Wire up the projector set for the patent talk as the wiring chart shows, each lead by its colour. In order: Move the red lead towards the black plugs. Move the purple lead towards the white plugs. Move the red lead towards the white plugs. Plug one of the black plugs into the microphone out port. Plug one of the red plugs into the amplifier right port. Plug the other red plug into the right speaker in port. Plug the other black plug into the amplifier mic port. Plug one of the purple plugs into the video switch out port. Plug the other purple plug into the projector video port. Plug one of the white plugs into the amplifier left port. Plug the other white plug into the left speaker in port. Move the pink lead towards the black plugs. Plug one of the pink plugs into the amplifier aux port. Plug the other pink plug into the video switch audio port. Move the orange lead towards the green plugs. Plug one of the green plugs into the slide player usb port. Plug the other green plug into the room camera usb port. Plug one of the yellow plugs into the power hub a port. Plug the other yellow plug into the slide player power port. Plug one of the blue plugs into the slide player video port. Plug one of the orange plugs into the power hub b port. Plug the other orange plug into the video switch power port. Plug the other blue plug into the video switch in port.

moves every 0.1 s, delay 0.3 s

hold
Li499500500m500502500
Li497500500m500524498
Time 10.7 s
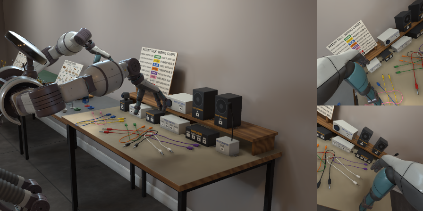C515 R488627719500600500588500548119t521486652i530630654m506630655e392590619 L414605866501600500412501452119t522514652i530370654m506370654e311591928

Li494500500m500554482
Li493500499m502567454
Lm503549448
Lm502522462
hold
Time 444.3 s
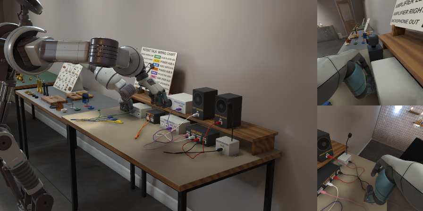C515 R502631742521597515558500418020t524530633i525586635m509554593e444549651 L451684908527591532566507425007t525463633i527426636m509444578e363582901

Lm500500507
Lt500498500m500500507
L499500499
L498500498
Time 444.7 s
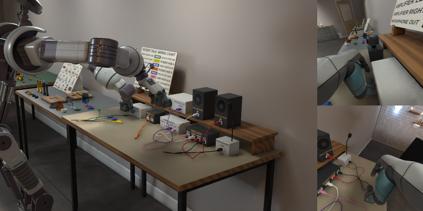C515 R502631742521597515558500418020t524530633i525586635m509554593e443549651 L451684908527591532566507425011t524464633i526421636m509445586e363582901

L496500496498501500500
L493500494497501500500
L490500493496501500500
L488501492495501499500
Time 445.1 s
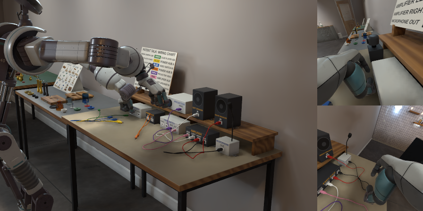C515 R502631742521597515558500418020t524530633i525586635m509554593e443549651 L451684908527591532566506425010t524463633i526420636m509445592e362581901

L490504493496501499500m500500501
L493508495497501500500
L497510497
L499508499
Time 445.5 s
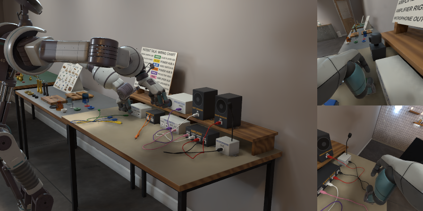C515 R502631742521597515558500418020t524530633i525586635m509554593e443549651 L447684905529592526565501424010t524463633i526420636m509445592e358581905

hold
hold
Lt499502501
hold
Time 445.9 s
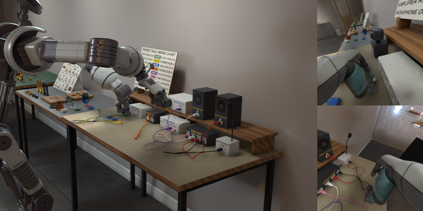C515 R502631742521597515558500418020t524530633i525586635m509554593e443549651 L446687903528593524564500423009t525462633i526420636m509445593e358582905

hold
L499501500500503500500t499504501i500498500
L497501500500508500500t499507501i500496499
L495499500501515500500t498507501
L494497500500522500500t498505501
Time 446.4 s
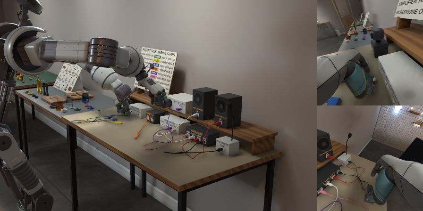C515 R502631742521597515558500418020t524530633i525586635m509554593e444549651 L446687903529593524563500423010t525463633i526420636m509445593e358582905

L494495500500527500500t499501500
L494496501500528499500t501498499
L495504499500522500500
L497511500499514500500t501498500
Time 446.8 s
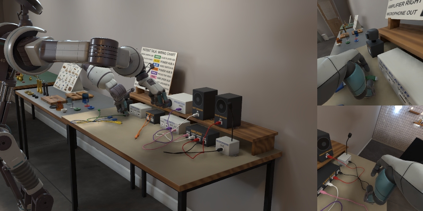C515 R502631742521597515558500418020t524530633i525586635m509554593e443549651 L444686903534593516540501409018t523470634i526417635m509445593e351577911

L500514499499507500500
L501511501
hold
hold
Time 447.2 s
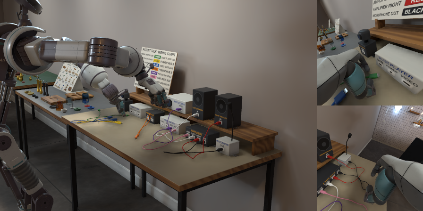C515 R502631742521597515558500418020t524530633i525586635m509554593e443549651 L443689902536593507519501402016t524467633i526417635m509445593e346576914

L500504501
Lt500498500i500503499m500500498
Lt500495499i500506498m500501496
L501503501t501493499i501507498
L501501501t500502501i500497501m500500502
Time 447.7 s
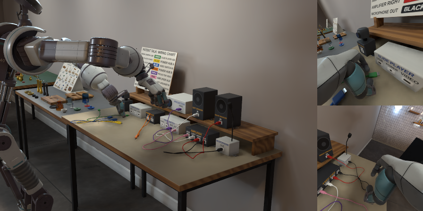C515 R502631742521597515558500418020t524530633i525586635m509554593e443549651 L443689902537593507518500402015t524466632i526417635m509445593e345576914

L500500501t499505502i499495502
Lt499507503
hold
Lt499504502
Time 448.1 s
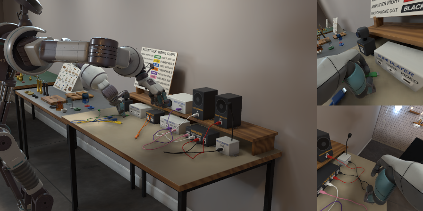C515 R502631742521597515558500418020t524530633i525586635m509554593e444549651 L443690902536593507518500402009t525463631i526420634m509446591e346576914

L500500500i500499501
Lt498504502
hold
hold
hold
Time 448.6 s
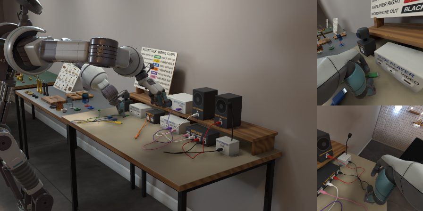C515 R502631742521597515558500418020t524530633i525586635m509554593e444549651 L443689902537593507518500402016t525467633i526417635m509446593e345576914

Lt499499500i500503500
Lt500496500i501506500
Lt500495499
Li501506500
Li500506500
Lt500498500i500506500
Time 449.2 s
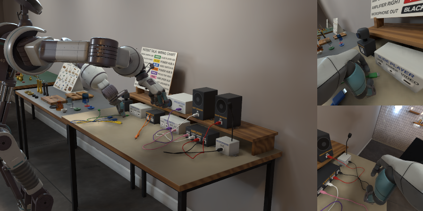C515 R502631742521597515558500418020t524530633i525586635m509554593e443549651 L443689902537593507518500402013t524466634i526420636m509446593e345576914

Lt500498500i501506499
Lt500497500i501506499
Lt500495498i501507497m500500499
Lt502484493i503515491m500501496
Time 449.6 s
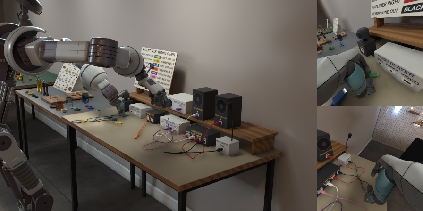C515 R502631742521597515558500418020t524530633i525586635m509554593e443549651 L443689902536593507518500402006t524463633i527427636m509446593e346576914

Lt503476487i505522485
Lt502480490i504518487m500500496
Lt501482492i503518489m500500496
Lt501486494i503515492m500500496
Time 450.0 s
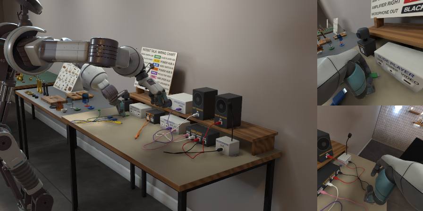C515 R502631742521597515558500418020t524530633i525586635m509554593e443549651 L443689902536593507518500402003t525461633i528429636m509446591e346576914

Lt501487495i502514493m500500496
Lm500500496
hold
L500501500i503514492m500500496
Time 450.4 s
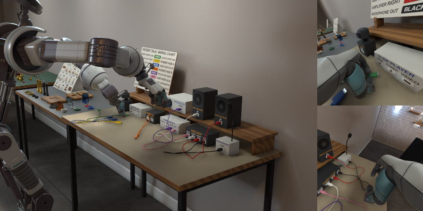C515 R502631742521597515558500418020t524530633i525586635m509554593e443549651 L443689902536593507518500402003t525461633i529429636m509446586e346576914

hold
hold
L500500500t502486494i503515492m500499498
L500495500
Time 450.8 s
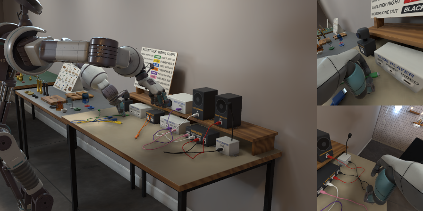C515 R502631742521597515558500418020t524530633i525586635m509554593e443549651 L443689902537593507518501402003t524461633i527429636m509446581e346576914

L498488499t501487495i502514492m500498498
L495477497500497500500m500499499
L491474494501491500500t501487494
L487478488502482500500t501486494
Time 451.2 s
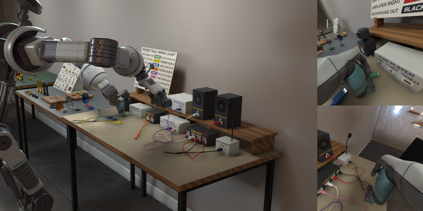C515 R502631742521597515558500418020t524530633i525586635m509554593e443549651 L443688902537593507518500402003t525461633i530430636m509445579e345574915

L485487483502475501500t502483492i502517490
L484495481503471502500t502480491i502519488
L487500483503470502500t503478489i504522486
L492508488503474502500t503475487i505524484
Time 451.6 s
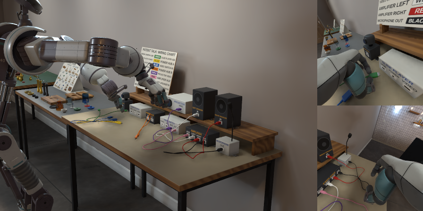C515 R502630742521597515558500418020t524530633i525586635m509554593e443549651 L438679899535592514534502406004t525461633i529430636m509444578e347573914

L497513494502480502500t504473485i506526481
L501513499501488502500t504472484
L504510501
L503505503i506526481
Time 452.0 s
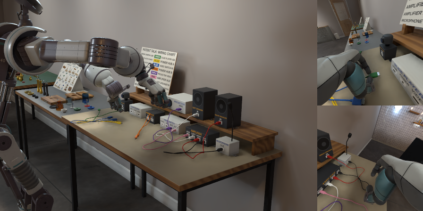C515 R502631742521597515558500418020t524530633i525586635m509554593e444549651 L434680895526592529566505425003t525460633i527430636m509444578e354581907

L501503501t503476487i505523484m500500499
Lt502480490i504520487m500499497
Lt502484492i504516490
Lt501487494i502514492m500500499
